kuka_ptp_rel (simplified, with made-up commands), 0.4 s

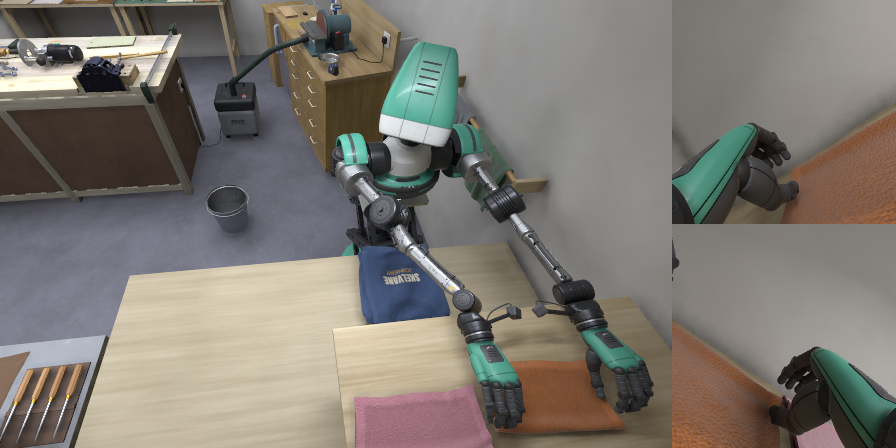R joints 98 -10 -45 12 -8 -28 53, 857 -64 385, 71 -5 -70, 70 -4 72, 31, tips 15 23 125, 21 69 125, 4 70 125, -13 70 122, -28 71 110. L joints 96 2 -39 16 26 -19 14, 875 166 390, 72 -4 -69, -69 3 -72, 30, tips 15 -24 125, 21 -69 125, 4 -69 126, -13 -70 121, -27 -72 109. Torso joints 247. Base. Camera 922 -437 1126, -63 13 -77, 18 98 2

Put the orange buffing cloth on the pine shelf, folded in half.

R: PTP_REL {A1 -1.61, A2 5.04, A3 -4.49, A4 11.89, A5 8.41, A6 -7.42, A7 -3.57}
R: GRIP(37.3)
R: SET_thumb({thumb_x -0.1, thumb_y -1.5, thumb_z -1.3})
R: SET_index({index_x 0.0, index_y 2.1, index_z 0.0})
R: SET_middle({middle_x 0.0, middle_y 1.9, middle_z 0.0})
R: SET_ring({ring_x 0.0, ring_y 1.9, ring_z 0.0})
R: SET_little({little_x -0.1, little_y 3.0, little_z 0.0})
L: PTP_REL {A1 -3.73, A2 5.13, A3 -0.71, A4 14.87, A5 -4.48, A6 -9.25, A7 6.21}
L: GRIP(32.9)
L: SET_thumb({thumb_x -0.2, thumb_y 1.9, thumb_z 0.0})
L: SET_index({index_x 0.0, index_y -1.9, index_z 0.0})
L: SET_middle({middle_x 0.0, middle_y -1.9, middle_z 0.0})
L: SET_ring({ring_x 0.0, ring_y -1.9, ring_z 0.0})
L: SET_little({little_x -0.1, little_y -1.8, little_z 0.0})
SET_torso({t1 -1.2})
